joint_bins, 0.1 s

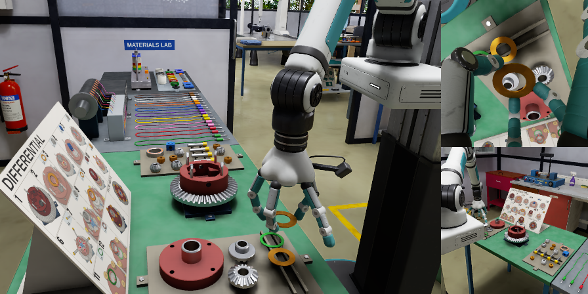R joints -46 49 92 0 38 31, 460 418 125, 0 0 -100, 97 26 0, 55, tips 0 -35 146, 105 -33 136, 21 28 146, -21 29 146, -105 -33 136. Torso joints 813. Base. Camera 639 1008 513, -8 -92 -37, -100 8 2

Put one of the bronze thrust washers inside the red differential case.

136 123 134 129 126 115 65 128 128 128 128 128 128 128 128 128 128 128 128 128 128 128 128 128 128 128
